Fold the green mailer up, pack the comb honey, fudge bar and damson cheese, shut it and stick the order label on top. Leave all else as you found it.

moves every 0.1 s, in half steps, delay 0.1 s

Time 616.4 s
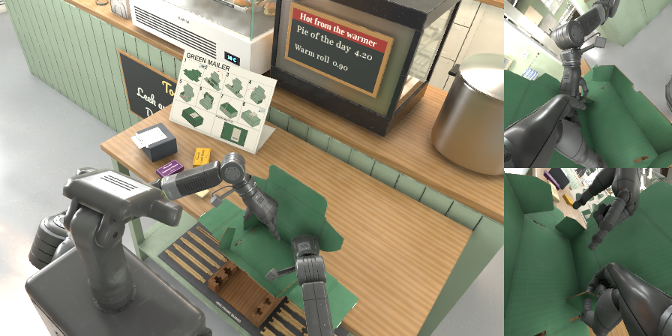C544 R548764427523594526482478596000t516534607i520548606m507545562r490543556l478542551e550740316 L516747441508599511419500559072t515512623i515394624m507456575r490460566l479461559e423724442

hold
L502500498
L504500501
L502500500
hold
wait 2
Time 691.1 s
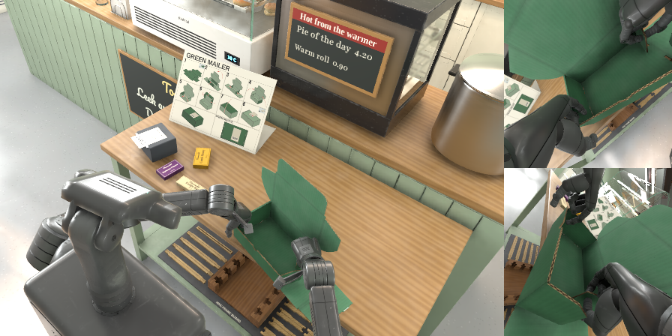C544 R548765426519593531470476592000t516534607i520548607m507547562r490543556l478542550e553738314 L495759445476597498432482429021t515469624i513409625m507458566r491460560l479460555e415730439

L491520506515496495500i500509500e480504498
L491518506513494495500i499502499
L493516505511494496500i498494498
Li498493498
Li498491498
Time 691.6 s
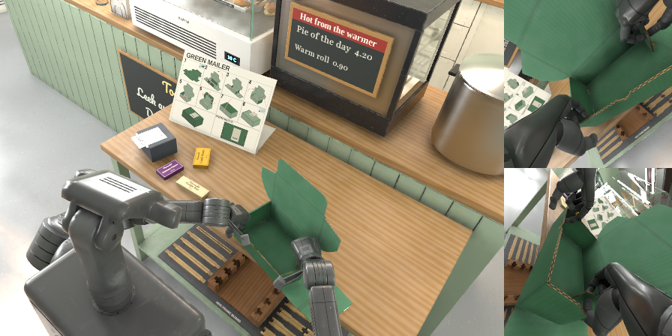C544 R548765426519593531470476592000t516534607i520548607m507547562r490543556l478542550e553738314 L495761445482598511432496426017t515469624i514416624m506457566r491460560l479460555e412731438

Li498488498
Li497486498
Lt500497500
Lt503478495i497493499
L496508509500498500500i498499501
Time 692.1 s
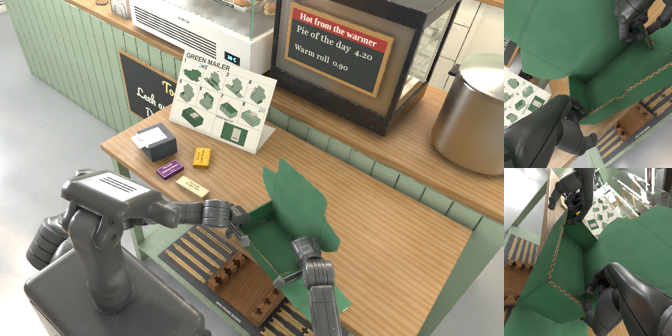C544 R548765426519593531470476592000t516534607i520548607m507547561r490543556l478542550e553738314 L495761445482598511433495426020t515467624i514407623m507457566r491460560l479460555e412732438

Li498504502
Li499506502
Li499508501
Li499508501
Li499505500
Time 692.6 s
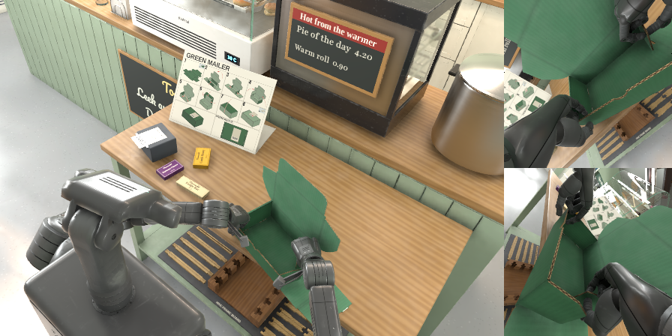C544 R548765426519593531470476592000t516534607i520548607m507547561r490543556l478542550e553738314 L495761445482598512432496427000t518447619i514413625m507457565r491460560l479460555e411732438

Li499499498
Li498494498
Li498494498
Li498490498
Li498488498
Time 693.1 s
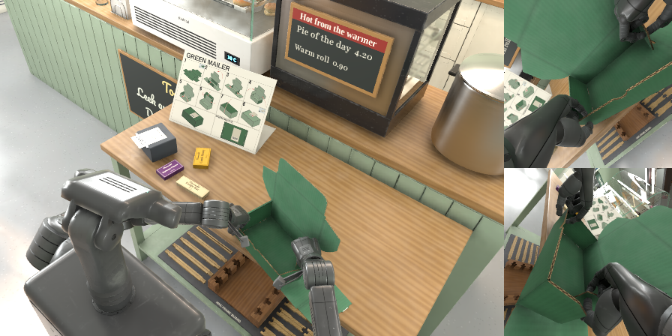C544 R548765426519593531470476592000t516534607i520548607m507547561r490543556l478542550e553738314 L495761445482598512432496426000t518447619i513413624m507457565r491460560l479460555e412732438

Li498487498
Lt504484488i498491499
Li498496500
Lt504484487i498501501
Lt506477479i498505502
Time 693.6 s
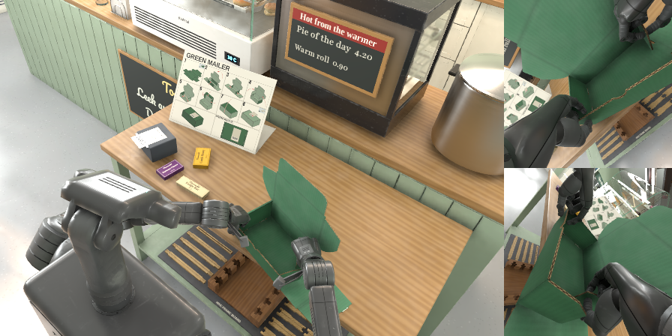C544 R548765426519593531470476592000t516534607i520548607m507547562r490543556l478542550e553738314 L495761445482598512432496427000t519443616i514406623m507457566r491460560l479460555e411732438

Lt506475476i498507502
Lt506475476i498510501
Lt507476479i499510500
Li499504499
hold
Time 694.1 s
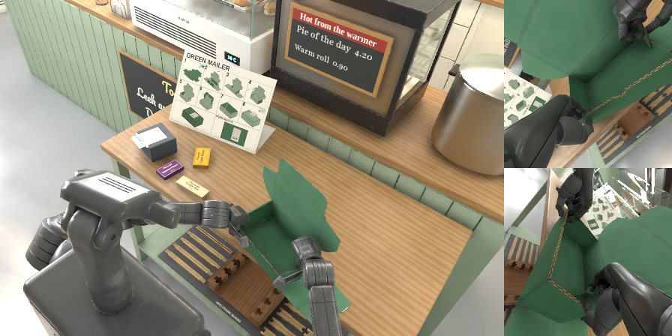C544 R548765426519593531470476592000t516534607i520548607m507547562r490543556l478542550e553738314 L494761445481597512432496427000t521441614i514417625m506456566r491460560l479460555e412732438

hold
hold
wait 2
Lt503487490i499495500m500500501
Lt495527510i499497501
Lt496527509
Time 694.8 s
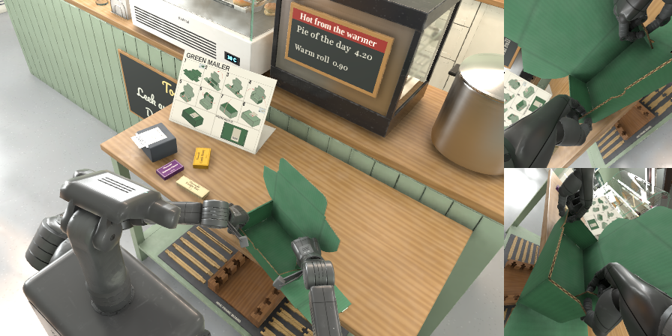C544 R548765426519593531470476592000t516534607i520548607m507547562r490543556l478542550e553738314 L494761445481598512432496427000t521440614i514416625m506455567r491460559l479460555e411732438

Lt496527508
Lt495533504i498494500m500499500
Lt495528503i498492500
Lt496523501i498489499
Lt497517499i497485497m500500501
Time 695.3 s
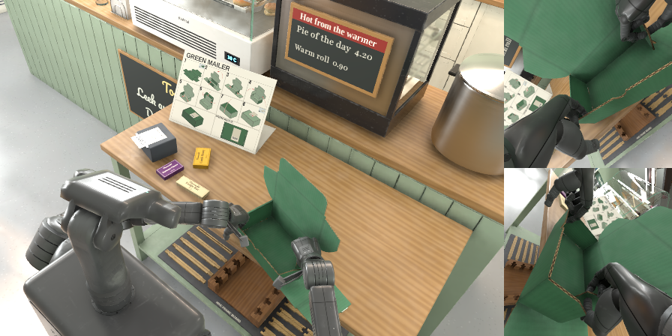C544 R548765426519593531470476592000t516534607i520548607m507547561r490543556l478542550e553738314 L494761446482598512433497426035t513484626i513414626m506455566r491460559l479460555e411732438

Lt498515498i497485497
Lt498513498i496485497
Lt499509498i497487496
Li496486496
Li496486495
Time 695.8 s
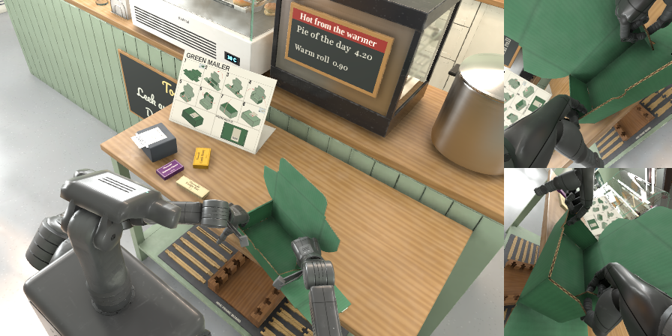C544 R548765426519593531470476592000t516534607i520548607m507547561r490543556l478542550e553738314 L495761445482598511432496426063t510507624i514404626m506455567r491460559l479460555e411732438

Li496491497
L499506504i495487494
L504500499i495489495
L511494496
L517490497i495491495
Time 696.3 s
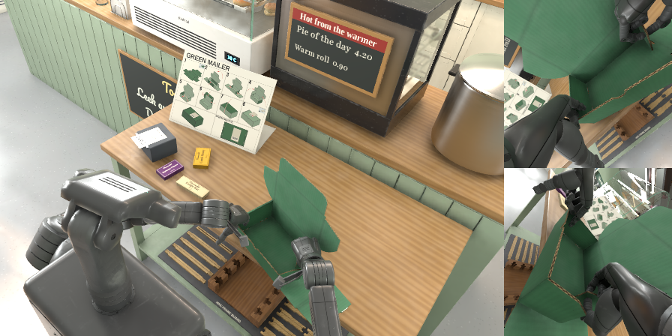C544 R548765426519593531470476592000t516534607i520548607m507547561r490543556l478542550e553738314 L495761445482598511432496426070t510509623i514393623m506455567r491460559l479460555e412732438

L522488504498502500500i497497498
L527492516498508500500i498504501
L534498525498512498500i499507503
L535500528498512498500
L533500527498512498500i500501500
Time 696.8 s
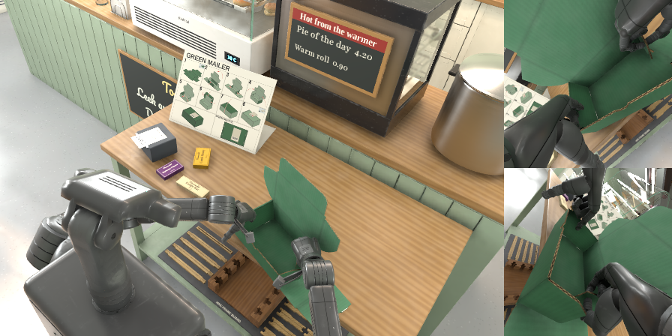C544 R548765426519593531470476592000t516534607i520548607m507547561r490543556l478542550e553738314 L500759447483598511429495430069t510509623i511394623m506455567r491460559l479460555e416730438

L533500527496512497500
L526500522498508498500
L516500513
hold
hold
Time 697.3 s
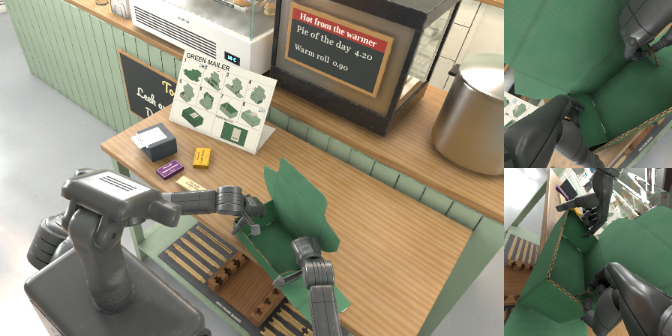C544 R548765426519593531470476592000t516534607i520548607m507547561r490543556l478542550e552738314 L507759452485598511424496436068t510509623i511396623m506455567r491460559l479460555e419729439

hold
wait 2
L501504504
hold
hold
L502502502498500500500
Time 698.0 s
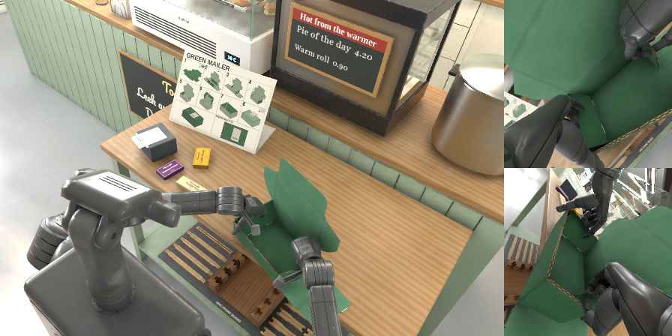C544 R548765426519593531470476592000t516534607i520548607m507547561r490543556l478542550e552738314 L507759452485598511424496436069t510509623i511396623m506455567r491460559l479460555e419729439

Li499500500
hold
L503500505
L509500508498502500500
L512500511
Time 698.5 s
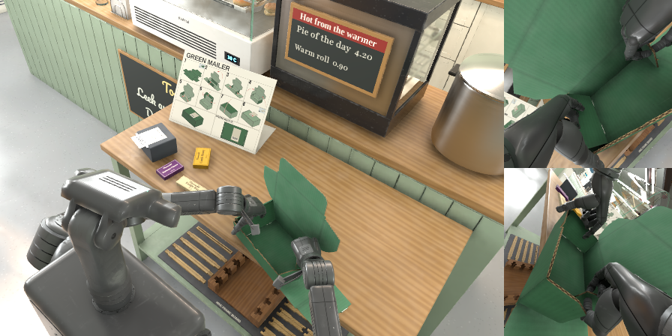C544 R548765426519593531470476592000t516534607i520548607m507547561r490543556l478542550e553738314 L507759452486598511423496436069t510509623i511396623m506455567r491460559l479460555e419729439

L514500511496502499500t501500500
L516500511496502499500t505497501
L516500511496504499500t509491503
L510502510496498499500t509491503
L503502513495488497500t508491502
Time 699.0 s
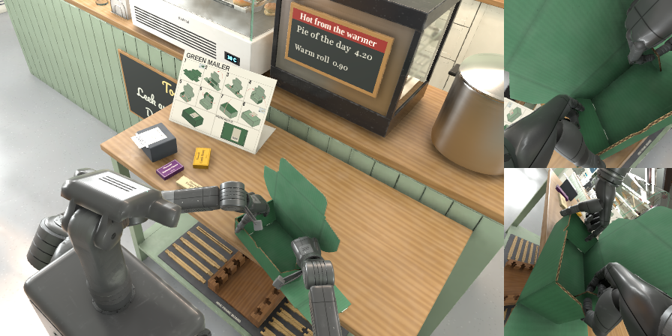C544 R548765426519593531470476592000t516534607i520548607m507547561r490543556l478542550e553738314 L510759455487599508422495438068t513509623i511396623m506455567r491460559l479460555e421728439

L499502514493482494500t508490502
L496502518491478494500
L495502515493482494500
L498504512496488497500t501504500
Lt500498501
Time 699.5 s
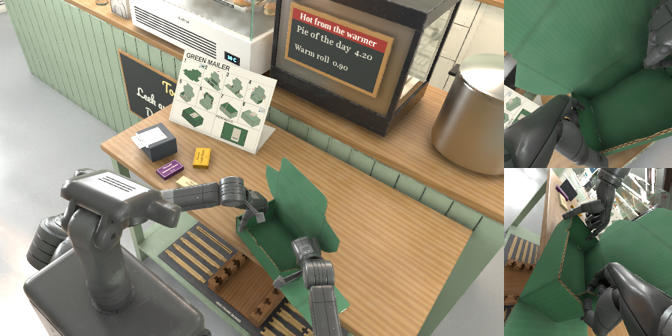C544 R548765426519593531470476592000t516534607i520548607m507547561r490543556l478542550e553738314 L510759457491600501429494430066t519506624i514394623m506455567r491460559l479460555e420729439

Lt500492502
Lt501491502
L499504506502496502500t502491502
L498504508505496505500t502491502
L496504511507496506500
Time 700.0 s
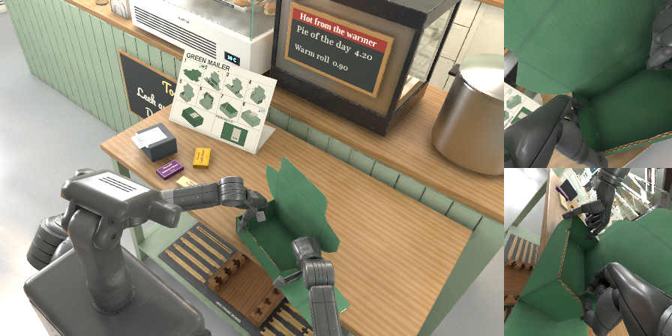C544 R548765426519593531470476592000t516534607i520548607m507547561r490543556l478542550e553738314 L510759457491600501430494429068t517507624i514394623m506455567r491460559l479460555e420729439

L493504513509496506500
L493504515511496506500e501492506
hold
Lt499504499
Lt499501500
